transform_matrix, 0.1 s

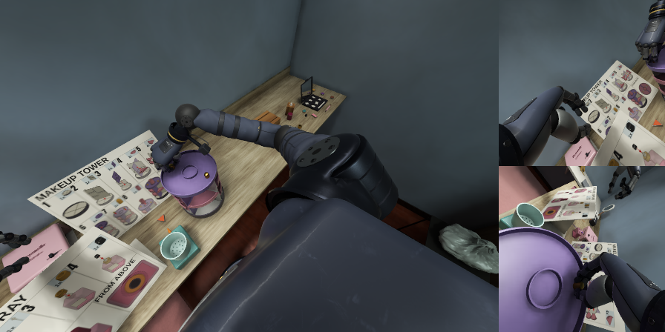R 536 -158 253, 31 -1 -95, 13 99 3, 7, tips 13 33 124, 24 53 124, 5 55 125, -10 43 56, -22 42 51. L 509 201 361, 37 -21 -90, -78 46 -43, 22, tips 15 -29 124, 24 -65 125, 6 -65 125, -10 -41 66, -21 -39 60. Base. Head -52 55. Camera 93 -57 753, 36 -45 -82, -79 -62 0
right matrix: -0.942 0.134 0.307 0.536 0.136 0.991 -0.014 -0.158 -0.306 0.029 -0.952 0.253; gripper: 0.007; thumb: 0.013 0.033 0.124; index: 0.024 0.053 0.124; middle: 0.005 0.055 0.125; ring: -0.010 0.043 0.056; little: -0.022 0.042 0.051
left matrix: -0.502 -0.781 0.371 0.509 -0.865 0.455 -0.212 0.201 -0.003 -0.427 -0.904 0.361; gripper: 0.022; thumb: 0.015 -0.029 0.124; index: 0.024 -0.065 0.125; middle: 0.006 -0.065 0.125; ring: -0.010 -0.041 0.066; little: -0.021 -0.039 0.060
base: 0.000 0.000 0.000
head: -0.908 0.956

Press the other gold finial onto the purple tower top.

right matrix: -0.945 0.132 0.298 0.536 0.133 0.991 -0.016 -0.159 -0.298 0.025 -0.954 0.248; gripper: 0.000; thumb: 0.016 0.053 0.117; index: 0.022 0.045 0.121; middle: 0.006 0.045 0.120; ring: -0.010 0.042 0.056
left matrix: -0.502 -0.782 0.370 0.510 -0.865 0.455 -0.212 0.201 -0.002 -0.426 -0.905 0.361; thumb: 0.015 -0.028 0.124; little: -0.021 -0.039 0.059
